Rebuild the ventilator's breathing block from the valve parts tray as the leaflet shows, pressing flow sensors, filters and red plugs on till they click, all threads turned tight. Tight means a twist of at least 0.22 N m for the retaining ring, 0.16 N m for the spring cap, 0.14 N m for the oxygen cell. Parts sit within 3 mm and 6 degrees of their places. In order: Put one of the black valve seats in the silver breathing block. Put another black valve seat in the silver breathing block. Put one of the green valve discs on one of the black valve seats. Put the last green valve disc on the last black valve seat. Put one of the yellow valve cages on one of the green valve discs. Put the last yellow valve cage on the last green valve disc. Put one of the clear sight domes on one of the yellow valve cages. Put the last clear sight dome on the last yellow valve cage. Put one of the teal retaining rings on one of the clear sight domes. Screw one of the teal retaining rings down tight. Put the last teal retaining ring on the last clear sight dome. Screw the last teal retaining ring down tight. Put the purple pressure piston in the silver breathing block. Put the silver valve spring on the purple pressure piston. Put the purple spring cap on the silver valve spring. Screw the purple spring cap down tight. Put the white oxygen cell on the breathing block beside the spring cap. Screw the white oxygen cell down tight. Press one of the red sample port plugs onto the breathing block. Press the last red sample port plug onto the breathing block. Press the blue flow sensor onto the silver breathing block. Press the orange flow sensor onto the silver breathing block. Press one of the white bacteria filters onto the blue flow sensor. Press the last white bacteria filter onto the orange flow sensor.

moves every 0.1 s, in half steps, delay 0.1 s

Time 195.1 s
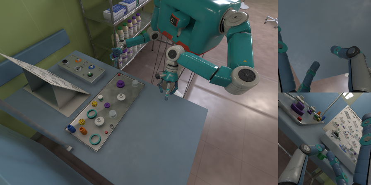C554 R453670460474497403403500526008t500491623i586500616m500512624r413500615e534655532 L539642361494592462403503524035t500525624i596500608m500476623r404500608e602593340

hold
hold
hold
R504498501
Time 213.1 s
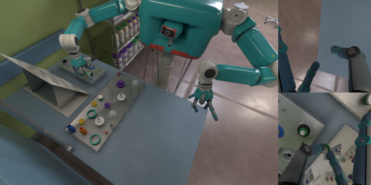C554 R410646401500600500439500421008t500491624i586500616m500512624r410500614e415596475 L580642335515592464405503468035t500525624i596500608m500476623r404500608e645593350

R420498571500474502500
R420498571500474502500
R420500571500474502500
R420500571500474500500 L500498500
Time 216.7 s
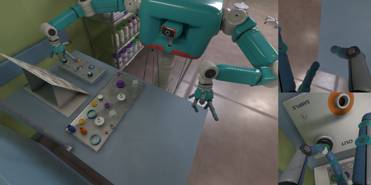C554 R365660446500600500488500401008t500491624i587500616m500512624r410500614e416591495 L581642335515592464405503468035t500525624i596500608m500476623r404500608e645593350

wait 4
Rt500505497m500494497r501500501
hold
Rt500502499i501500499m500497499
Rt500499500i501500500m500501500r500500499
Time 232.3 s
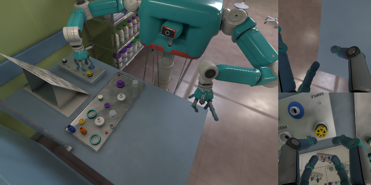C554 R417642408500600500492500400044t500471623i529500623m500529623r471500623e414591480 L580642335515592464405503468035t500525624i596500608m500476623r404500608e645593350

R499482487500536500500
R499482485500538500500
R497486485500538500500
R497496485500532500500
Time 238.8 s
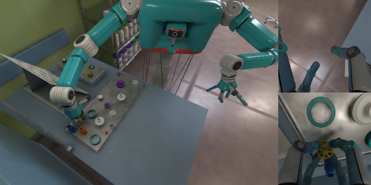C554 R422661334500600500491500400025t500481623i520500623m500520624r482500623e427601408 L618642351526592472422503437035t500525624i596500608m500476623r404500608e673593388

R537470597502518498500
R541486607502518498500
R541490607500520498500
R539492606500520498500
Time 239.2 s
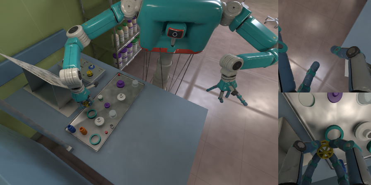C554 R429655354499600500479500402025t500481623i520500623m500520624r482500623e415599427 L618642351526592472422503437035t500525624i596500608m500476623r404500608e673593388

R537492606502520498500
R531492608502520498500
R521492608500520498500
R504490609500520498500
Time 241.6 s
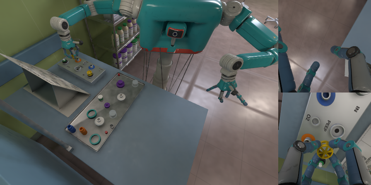C554 R383646440501600501419501441025t500481623i520500623m500520624r482500623e420593501 L618642351526592472422503438035t500525624i596500608m500476623r404500608e673593388

R400506528500518500500
R422520521500514500500
R457538512500508502500m501484493
R483534505502504502500m501484493
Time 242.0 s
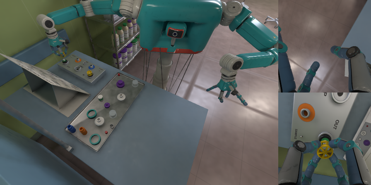C554 R365649446501600500413501451025t500481623i520500623m500520624r482500623e417594495 L617642351526592472422503438035t500525624i596500608m500476623r404500608e673593388

R495514503m501484493
Rm501484493
Rm501484493
Rm501484493
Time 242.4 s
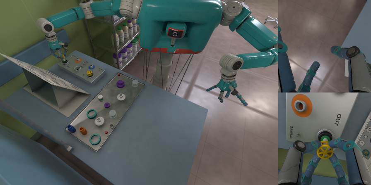C554 R363653446500600501412501452025t500481623i520500623m500520624r482500623e417595494 L618642351526592472422503437035t500525624i596500608m500476623r404500608e673593388

Rm502484493
Rm502484493
R502500500m502484493
Rm502484493
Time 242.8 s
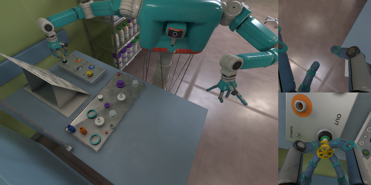C554 R364653446500600501412501452025t500481623i520500623m500520624r482500623e417595494 L618642351526592472422503437035t500525624i596500608m500476623r404500608e673593388

R500500500498500500500m502484493
Rm502484493
Rm502484493
Rm502484493
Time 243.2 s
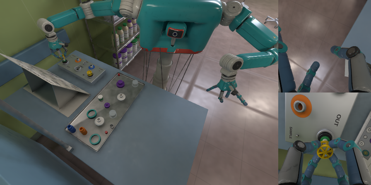C554 R364653446500600500412500452025t500481623i520500623m500520624r482500623e417595494 L618642351526592472422503438035t500525624i596500608m500476623r404500608e673593388

R502502500492500498500m502484493
R504506501484500497500m502484493
R504508503487500495500m502484493
R502508500m502484493
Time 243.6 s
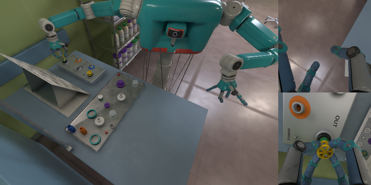C554 R364654446502600493412499452025t500481623i520500623m500520624r482500623e418598496 L618642351526592472422503438035t500525624i596500608m500476623r404500608e673593388

R500506498m502484493
R502508500m502484493r511500495
R502508502m502484493
R500508502m502484493
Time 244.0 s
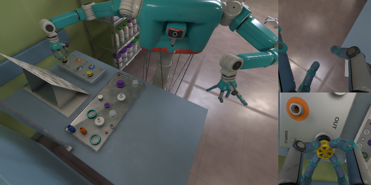C554 R365656446503600492412499452025t500481623i520500623m500520624r482500623e419599496 L618642351526592472422503438035t500525624i596500608m500476623r404500608e673593388

R500508502m502484493
R500508500m502484493
R500506500m502484493
R500504502m502484493
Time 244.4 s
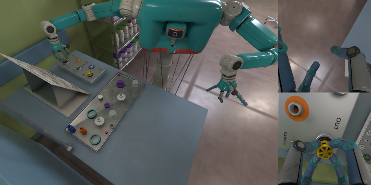C554 R364658446503600492412499452025t500481623i520500623m500520624r482500623e419600495 L618642351526592472422503437035t500525624i596500608m500476623r404500608e673593388

R500502502m502484493
R500502500m502484493
Rm502484493
Rm502484493
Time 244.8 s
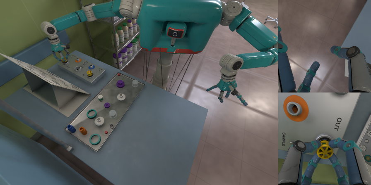C554 R364659446503600492412499452025t500481623i520500623m500520624r482500623e419600495 L618642351526592472422503437035t500525624i596500608m500476623r404500608e673593388

Rm502484493
Rm502484493
Rm502484493
Rt500506498i493500498m501492497r506500498
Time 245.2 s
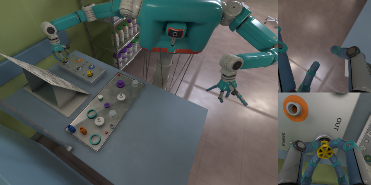C554 R364659446503600492412499452025t500481623i520500623m500520624r482500623e419600495 L618642351526592472422503437035t500525624i596500608m500476623r404500608e673593388

Rt500499500i499500500m500499500r501500500
R500498502t500498500i501500500m500501500r498500500
Rt500497500i503500500m500502500r497500500
Rt500497499i504500499m500504499r496500499
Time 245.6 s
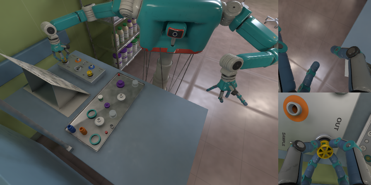C554 R364659446503600492412499452029t500479624i522500623m500521624r480500623e419600495 L618642351526592472422503437035t500525624i596500608m500476623r404500608e673593388

Rt500493500i507500500m500508500r493500500
Rt500494500i505500500m500506500
Rm500504500
hold
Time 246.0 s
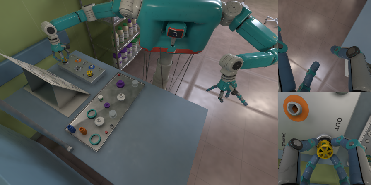C554 R364659446503600492412499452042t500473623i527500623m500528624r474500623e419600495 L618642351526592472422503437035t500525624i596500608m500476623r404500608e673593388

R502482498
R505454495500498500500r499500500
R521442476500490500500t500495500i506500500m500505500r494500500
R546454446500476500500
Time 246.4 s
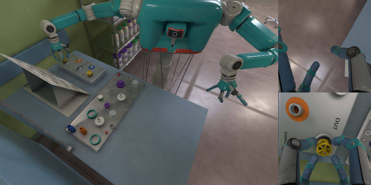C554 R365653445503600492413499450043t500472623i528500623m500528624r472500623e418597496 L618642351526592472422503437035t500525624i596500608m500476623r404500608e673593388

R562472425502468500500
R568488416502466500500
R572498417502466500500
R572500417500466500500
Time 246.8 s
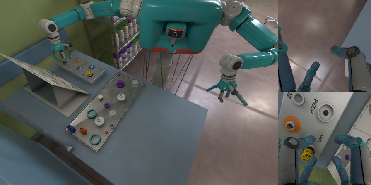C554 R379649428504600494427499432052t500467623i533500623m500533624r467500623e416596491 L618642351526592472422503437035t500525624i596500608m500476623r404500608e673593388

R573500421500466500500
R577500422500466500500
R584500429500466502500e484494458
R589500437500464502500
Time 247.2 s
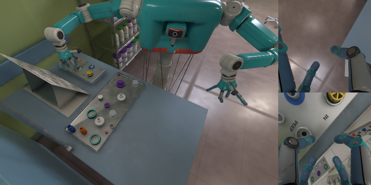C554 R395649411504600496447499415053t500467623i534500623m500533624r467500623e412596482 L618642351526592472422503438035t500525624i596500608m500476623r404500608e673593388

R595500446502464500500
R600500451500466500500
R601502457500466500500
R602500460500466500500
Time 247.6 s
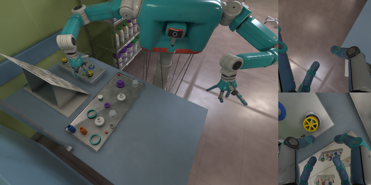C554 R416650399504600498471499404053t500467623i534500623m500533624r467500623e409596471 L618642351526592472422503437035t500525624i596500608m500476623r404500608e673593388

R604500462500466500500
R603500464500466500500
R605500466500466502500
R606500473500466502500
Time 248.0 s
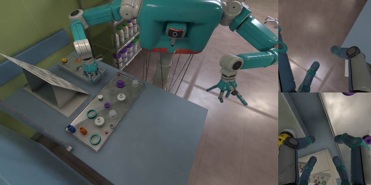C554 R438651391503600500496500400053t500467623i534500623m500533624r467500623e409600455 L618642351526592472422503437035t500525624i596500608m500476623r404500608e673593388

R608500481500464500500e524548425
R608500490500466500500e529552426
R609500498500466500500e528534424
R611500508500466500500e528518422
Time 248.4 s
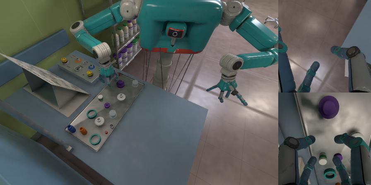C554 R462652387502600501522500402053t500467623i534500623m500533624r467500623e415609439 L618642351526592472422503437035t500525624i596500608m500476623r404500608e673593388

R609500514500466502500e529508418
R609500516500466502500e539508412
R607502516500466500500e546502407
R607508518500466500500e556504407
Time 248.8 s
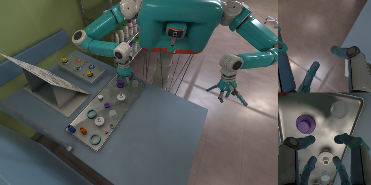C554 R486652389500600500546500411053t500467623i534500623m500533624r467500623e424610419 L618642351526592472422503437035t500525624i596500608m500476623r404500608e673593388

R591516517500470500500e555504423
R565524513500478500500e545510450
R535522507500488500500e527512479
R515512505
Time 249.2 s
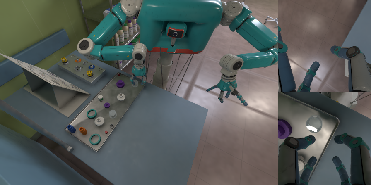C554 R503657392500600500563501422053t500467623i534500623m500533624r467500623e434612407 L618642351526592472422503437035t500525624i596500608m500476623r404500608e673593388

hold
R500498502
hold
hold
